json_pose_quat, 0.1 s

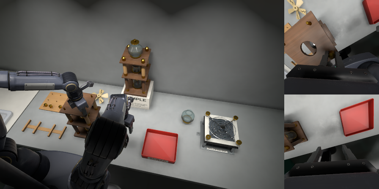R 328 -260 1051, 0 0 -100, -21 -98 0, 70. L 361 -33 1096, 0 0 -100, -62 -79 0, 21. Base. Camera -116 -468 1887, 63 15 -77, 21 -98 -2
{"right": {"position": [0.328, -0.260, 1.051], "rotation": [0.000, 0.994, -0.106, 0.001], "gripper": 0.070}, "left": {"position": [0.361, -0.033, 1.096], "rotation": [0.001, -0.945, 0.327, -0.002], "gripper": 0.021}, "base": [0.000, 0.000, 0.000]}

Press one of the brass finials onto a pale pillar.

{"left": {"position": [0.361, -0.032, 1.097], "rotation": [0.003, -0.945, 0.326, 0.003], "gripper": 0.032}}
